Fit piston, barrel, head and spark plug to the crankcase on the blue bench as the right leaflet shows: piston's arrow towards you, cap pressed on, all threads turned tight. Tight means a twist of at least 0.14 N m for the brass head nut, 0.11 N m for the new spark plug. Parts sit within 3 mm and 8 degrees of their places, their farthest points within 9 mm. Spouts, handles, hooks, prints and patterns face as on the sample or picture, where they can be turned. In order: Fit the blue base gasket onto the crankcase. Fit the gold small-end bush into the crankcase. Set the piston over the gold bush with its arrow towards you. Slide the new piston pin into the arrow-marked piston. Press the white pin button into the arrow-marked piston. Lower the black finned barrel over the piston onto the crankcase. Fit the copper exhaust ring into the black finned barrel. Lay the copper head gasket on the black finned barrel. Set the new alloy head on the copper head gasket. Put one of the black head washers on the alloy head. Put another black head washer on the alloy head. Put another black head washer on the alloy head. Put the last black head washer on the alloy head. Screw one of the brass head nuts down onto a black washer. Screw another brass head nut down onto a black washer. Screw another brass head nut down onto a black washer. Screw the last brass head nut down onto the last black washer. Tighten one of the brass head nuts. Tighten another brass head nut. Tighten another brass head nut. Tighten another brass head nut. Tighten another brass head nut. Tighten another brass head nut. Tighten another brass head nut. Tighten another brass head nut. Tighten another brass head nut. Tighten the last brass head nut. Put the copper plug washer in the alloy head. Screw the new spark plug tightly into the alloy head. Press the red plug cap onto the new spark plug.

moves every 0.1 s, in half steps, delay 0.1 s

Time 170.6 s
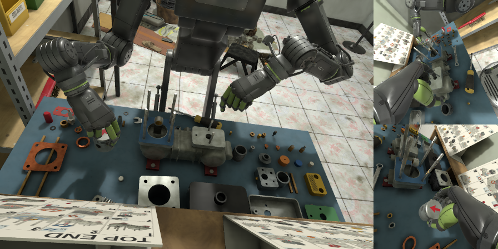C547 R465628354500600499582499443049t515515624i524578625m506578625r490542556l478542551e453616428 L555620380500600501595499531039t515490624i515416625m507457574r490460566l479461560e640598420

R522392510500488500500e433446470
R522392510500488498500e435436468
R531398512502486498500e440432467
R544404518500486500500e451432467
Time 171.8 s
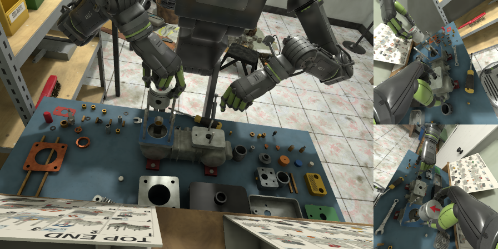C547 R500602366499600500596500471049t515515624i524578625m506578625r490542556l478542551e437598418 L556620380500600501595500531039t515490624i515416625m507457574r490460566l479461560e640598420

R500550502500498500500
R500520502500498500500
R500502502
hold
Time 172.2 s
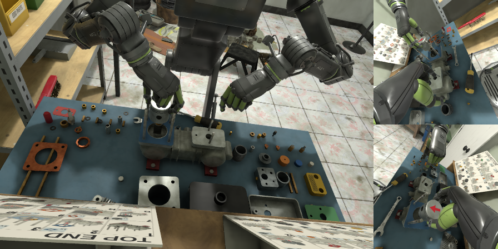C547 R500611366500600500596500473049t515515624i524578625m506578625r490542556l478542551e437601421 L555620380500600501595499531039t515490624i515416625m507457574r490460566l479461560e640598420

hold
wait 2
R500494502
hold
hold
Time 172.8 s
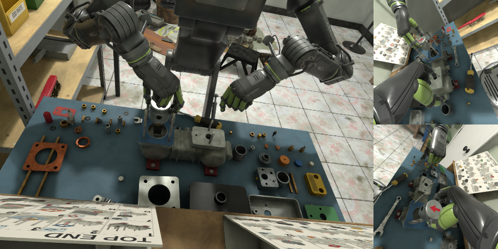C547 R500611366500600500596500473049t515515624i524578625m506578625r490542556l478542551e437600421 L555620380500600501595499531039t515490624i515416625m507457574r490460566l479461560e640597420

hold
R502500502
R503504504
R503504504500498500500
hold
R500496502
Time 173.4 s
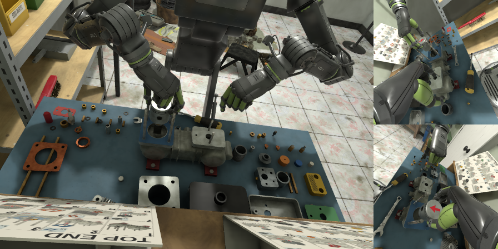C547 R500612366500600500597500474049t515515624i524578625m506578625r490542556l478542551e437601421 L555620380500600501595499531039t515490624i515416625m507457574r490460566l479461560e640597420

hold
R500498502
R500502502t504530493i498484497r500501500
R500510502498500500500
R500516502
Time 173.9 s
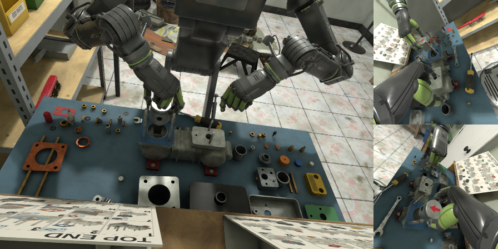C547 R500613366500600499596500474049t516514625i524578625m506577625r490543556l478542551e437601422 L555620380500600501595499531039t515490624i515416625m507457574r490460566l479461560e640597420

R498520502
R498524502
R500526502
R500524502
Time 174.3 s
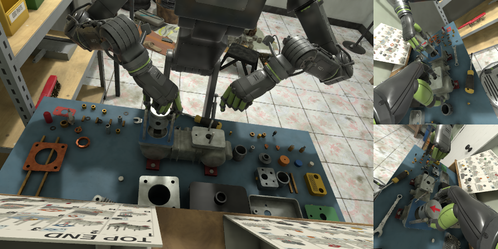C547 R500619366500600499596500474049t517514625i524578625m506577625r490543556l478542551e437603425 L555620380500600501595499531039t515490624i515416625m507457574r490460566l479461560e640598420

R500522502t501530493
R500512502
R500502502
hold
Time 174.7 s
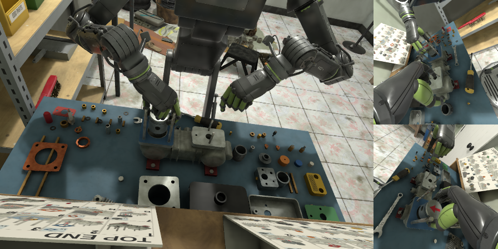C547 R500622366500600499596500474049t516514625i524578625m506577625r490543556l478542551e437604426 L555620380500600501595499531039t515490624i515416625m507457574r490460566l479461560e640597420

hold
Rt500515498i499492499m500493498
Rt501500500i500500501m500499500
Rt500498500i500502500m500502500
Rt500496500i500504500m500504500
Rt499491500i500509500m500509500r500499502l500499501
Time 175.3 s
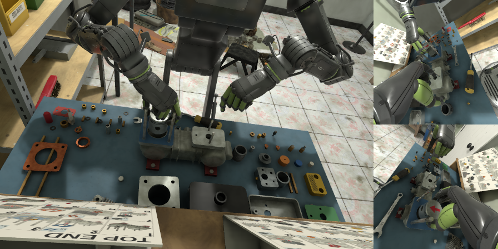C547 R500622366500600499597500474053t516512625i524580626m506579625r490543556l478542551e437604426 L555620380500600501595499531039t515490624i515416625m507457574r490460566l479461560e640597420

Rt499493500i500507500r500500504l500499503
Rt499497500i500503500r500499504
Rm500501500r500499503l501499506
R500488502t500501500r500497504
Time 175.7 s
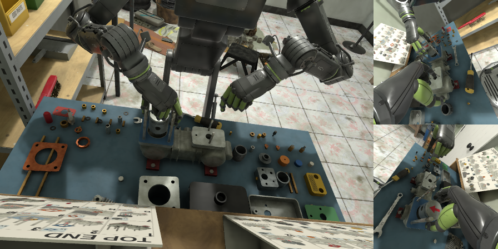C547 R500622366500600499597500474068t515505625i524588626m506587625r490542560l478541554e437604426 L555620380500600501595499531039t515490624i515416625m507457574r490460566l479461560e640597420

R500466502r500498504
R500446502t500501500l500500502
R500432502r500500502
R500430502
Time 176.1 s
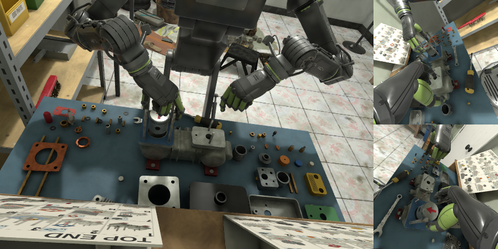C547 R500614366500600499597500474066t515506625i524587626m507587625r490540564l478540559e437601422 L555620380500600501595499531039t515490624i515416625m507457574r490460566l479461560e640598420

R500438502r500500501
R502456502l501499500
R500478502
hold
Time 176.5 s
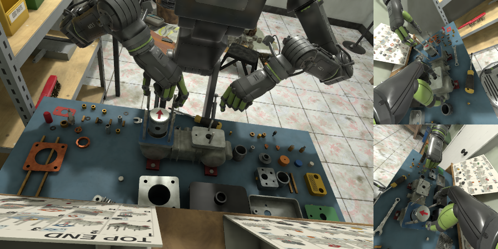C547 R500603366500600499597500474066t515506625i524587626m507587625r490540565l478539559e437597418 L555620380500600501595499531039t515490624i515416625m507457574r490460566l479461560e640597420

hold
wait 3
R502500502
hold
hold
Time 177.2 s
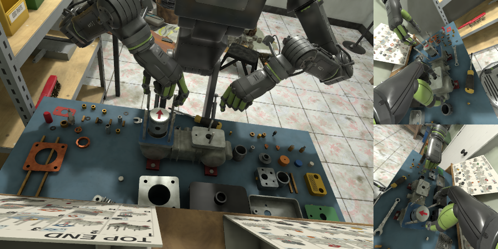C547 R500603366500600499597500474066t515506625i524587626m507587625r490540566l479539559e437597417 L555620380500600501595499531039t515490624i515416625m507457574r490460566l479461560e640598420

hold
Ri500501500m500499500
Rt500496500i498505500m499487496
Rt500489500i495512500m498466479
Rt500484499i493515498m499461462
Rt500486498i494512497m501474460
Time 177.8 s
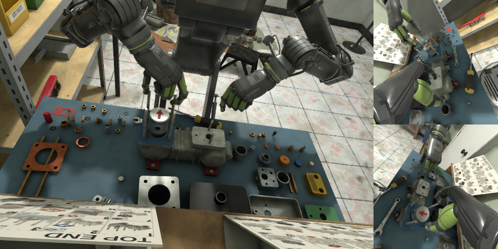C547 R500603366500600499597500474065t515501625i522594626m505569618r490540566l479539559e437597417 L555620380500600501595499531039t515490624i515416625m507457574r490460566l479461560e640597420

Ri496506498
Rm501497490
Rm501500494
hold
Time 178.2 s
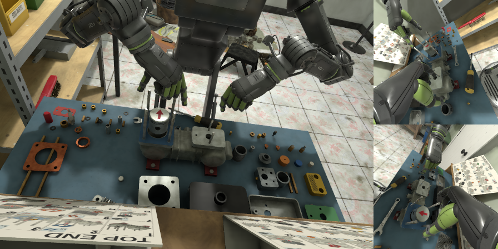C547 R500603366500600499597500474072t515488623i515606623m506543578r490540566l479539559e437597417 L555620380500600501595499531039t515490624i515416625m507457574r490460566l479461560e640597420

hold
hold
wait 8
R476510511496506499500t500516502i500482502e485512527
R449524520492512500500
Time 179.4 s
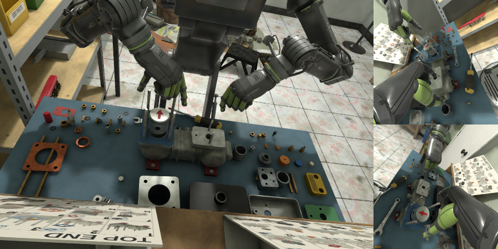C547 R500603366500600498596500473071t515488623i515605624m507544574r490540566l479539559e435598420 L556620380500600501595499531039t515490624i515416625m507457574r490460566l479461560e640598420

R430534526490516500500t500513500i500486500
R422538530488518500500t500509500i500489500
R420542530488518500500t500511500i500488500
R424546527488518500500t500513500i500487500e462500605
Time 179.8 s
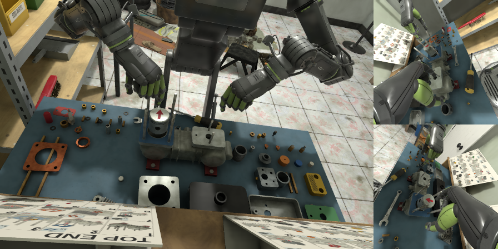C547 R484612371500600490592496462041t515507625i515583625m507544574r490540566l479539559e423599440 L555620380500600501595499531039t515490624i515416625m507457574r490460566l479461560e640598420

R432554526486518501500i500488500e478504604
R440564524486518501500t500509500i500495500e491510602
R451574520488518502500t500509500i500496500
R460582516488518502500t501513497i502484496m500500499r500501499l500500499
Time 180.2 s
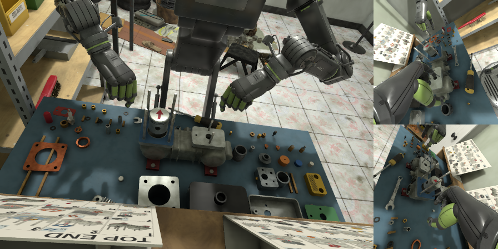C547 R471622375499598481587492451023t515519625i515571625m507544574r490540566l479539559e420600458 L555620380500600501595499531039t515490624i515416625m507457574r490460566l479461560e640598420

R466584515488518500500t500503500i500498500m499500500r500501501l500501500
R472580514488516500500t501515496i502487496m500500499r500501500l500500499
R482568510492512502500t499497501i499507502m500500501r500500501l500500501
R491554506496506501500e525520524
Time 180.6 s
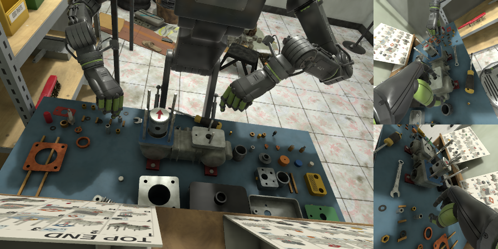C547 R463640377496596473580487441008t516530623i516562624m506544574r490541566l479539559e425605474 L555620380500600501595499531039t515490624i515416625m507457574r490460566l479461560e640598420

R497530505498502500500
hold
hold
hold
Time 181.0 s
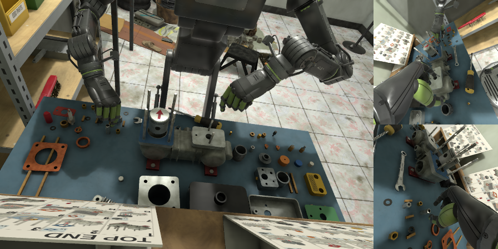C547 R461648377495596471578486439016t515525624i515568626m506544575r490540566l479539560e428608477 L555620380500600501595499531039t515490624i515416625m507457574r490460566l479461560e640598420

hold
hold
R502496500
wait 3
R500510502
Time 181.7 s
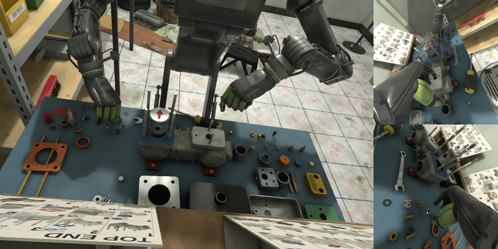C547 R461648377495596471578486439016t515525624i515568626m506544575r490540566l479539560e428608477 L555620380500600501595499531039t515490624i515416625m507457574r490460566l479461560e640598420

R500524502
R500528502
R500526502
R500514500
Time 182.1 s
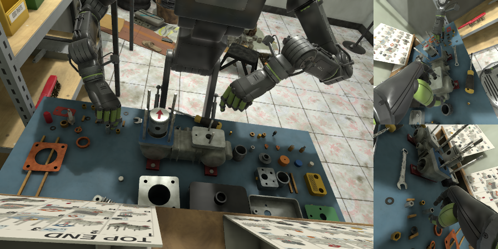C547 R461653377495596471578486439016t515525624i515568626m506544575r490540566l479539560e429609477 L555620380500600501595499531039t515490624i515416625m507457574r490460566l479461560e640598420

hold
R502498502
hold
hold
hold
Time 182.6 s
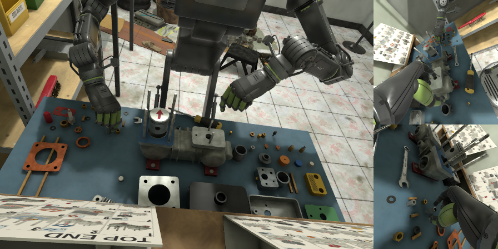C547 R461654377495596471578486439016t515525624i515568626m506544575r490540566l479539560e430609477 L555620380500600501595499531039t515490624i515416625m507457574r490460566l479461560e640598420

Rt500506500i500494500
hold
Rt500506500i500493500
Rt500504500i500493500
Rt500504500i501493500
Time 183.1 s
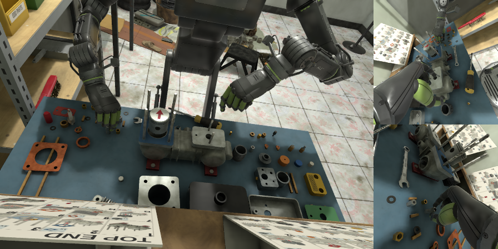C547 R461654377495596471578486439005t515532624i515560626m506544575r490540566l479539560e430609477 L555620380500600501595499531039t515490624i515416625m507457574r490460566l479461560e640598420

Rt500505500
Rt501505499i501494498m500500499r500500499l500500499
R500498502t501510496i502489495m500500497r500500497l500500498
Rt502514495i503484494l501500497
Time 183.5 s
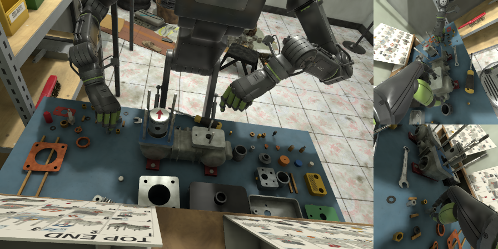C547 R461654377495596471578486439003t515533625i516558626m506544573r490540565l478539559e430609477 L555620380500600501595499531039t515490624i515416625m507457574r490460566l479461560e640598420

Ri502486495m500500497r500500497
R500492502t502515495i502486495m500500497r500500497l501501497
R500484502m500500497r500500497
R502474502m500500497r500500497l500500498
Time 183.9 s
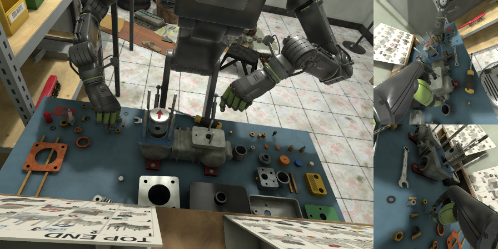C547 R461654377495596471578486439002t515533624i516557626m507544570r490540562l479540556e429609477 L555620380500600501595499531039t515490624i515416625m507457574r490460566l479461560e640598420

R502468502m500500497r500500497l500500498
R500470500
Rm500500497r500501498l500501498
hold
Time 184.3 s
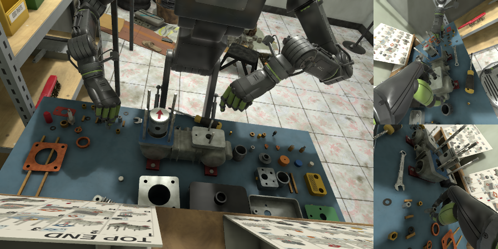C547 R461648377495596471578486439002t515533624i517557626m507544567r491540559l479540553e428607477 L555620380500600501595499531039t515490624i515416625m507457574r490460566l479461560e640598420

Rm500500497r499501498
Rm500501498l500501499
R505496507497498505500
R511494514492492510500m500501499r500502499l500501499
R517492525485484515500
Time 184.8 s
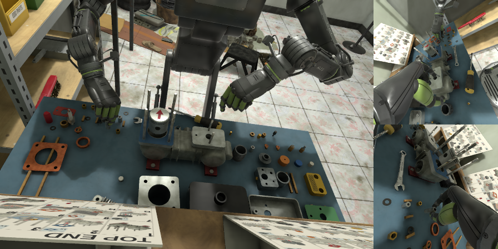C547 R461648377494595471578486440003t515533624i517557626m507545563r490541557l478541551e428607477 L555620380500600501595499531039t515490624i515416625m507457574r490460566l479461560e640598420

R521490533478478523500e505490544
R526488540473474528500
R531486543471472530500
R533488542469470531500
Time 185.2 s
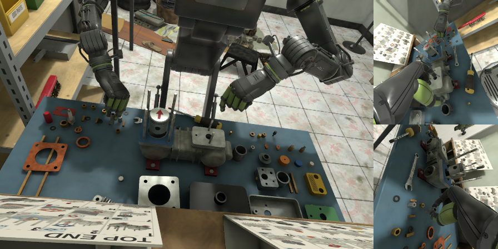C547 R466646384484586452590493457003t515533624i517557626m507545563r490543556l478542551e428604488 L555620380500600501595499531039t515490624i515416625m507457574r490460566l479461560e640597420

R534488538469468531500
R535486534470468532500
R537486531470470532500
R540486527469470531500
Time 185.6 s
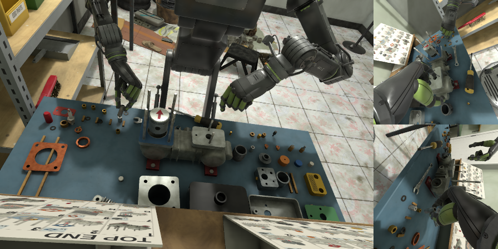C547 R473643391479567429597508479003t515533624i517557626m507545563r490543556l478542551e428599498 L555620381500600501595499531039t515490624i515416625m507457574r490460566l479461560e640597420

R542484524469468531500
R541482521470468532500
R540482517470470532500
R541482512469470531500
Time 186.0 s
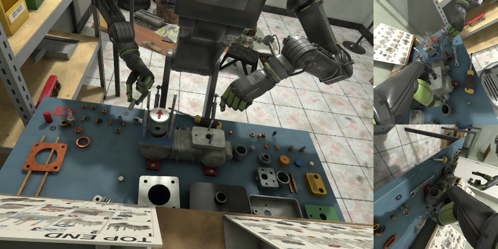C547 R481638396485543411596529498003t515533624i517557626m507545563r490543556l478542551e429596501 L555620381500600501595499531039t515490624i515416625m507457574r490460566l479461560e640597420

R541484510469470531500
R537484503470468532500
R535484493470468532500e492508479
R533486483470470532500e490512469
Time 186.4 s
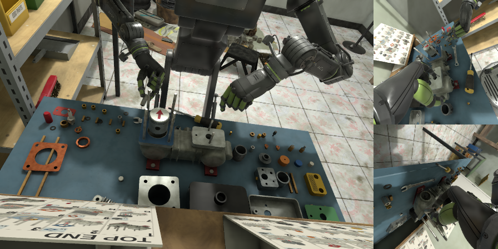C547 R490634397500518402585552509003t515533624i517557626m507545563r490543556l478542551e428596500 L555620381500600501595499531039t515490624i515416625m507457574r490460566l479461560e640598420

R530486476471470530500e481512455
R527486472473472528500e475508446
R523488471476476525500e477506445
R518490466482480520500e481506445
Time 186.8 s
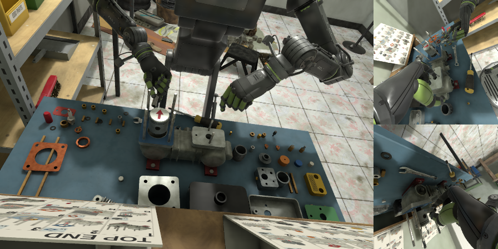C547 R497631392517500401571569512003t515533624i517557626m507545563r490543556l478542551e425599492 L555620381500600501595499531039t515490624i515416625m507457574r490460566l479461560e640598420

R510494459487486515500e484508442
R505496464493492507500
R503496483
hold
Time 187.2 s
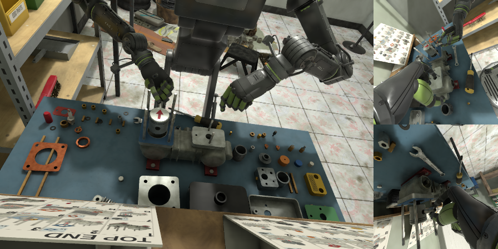C547 R500629383528492404561578511003t515533624i517557626m507545563r490543556l478542551e422600480 L555620380500600501595499531039t515490624i515416625m507457574r490460566l479461560e640598420

R501498504500500500500t503515495
R500498502
R500498498498500500500
R501498496
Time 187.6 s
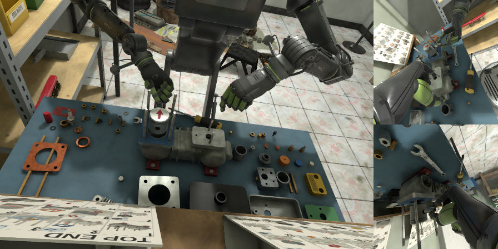C547 R500629384528492404561578511003t517533624i517557626m507545563r490543556l478542551e422600479 L555620381500600501595499531039t515490624i515416625m507457574r490460566l479461560e640598420

R501498496498498500500t500512496i501488496
Rt500508498i501492498
Rt500506498i501494498m500500501r500500501l500500501
Ri501493498m500499501
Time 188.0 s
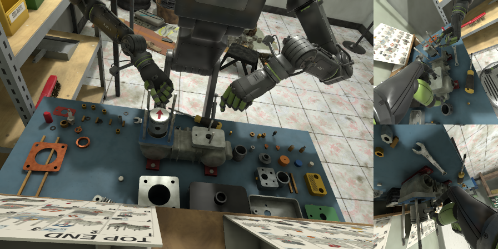C547 R500629383529491405561579511003t517534624i516558626m507545563r490543556l478542551e421600478 L555620380500600501595499531039t515490624i515416625m507457574r490460566l479461560e640598420

Rm500499502l501499501
Rt499506499r500499501l501499501
hold
R500500502
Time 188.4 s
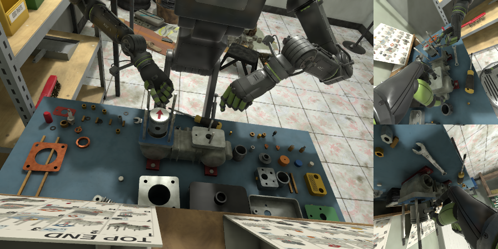C547 R500629383529491405561579511003t517533624i516558626m507544565r490542557l478541552e421600479 L555620380500600501595499531039t515490624i515416625m507457574r490460566l479461560e640598420

hold
hold
hold
R502498500496502501500
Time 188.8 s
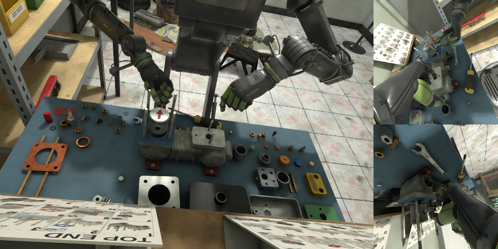C547 R500629383529491405561579511003t516533625i516558626m507544565r490542558l478541552e421600479 L555620380500600501595499531039t515490624i515416625m507457574r490460566l479461560e640598420

R502498500492502500500
R500498502
hold
hold
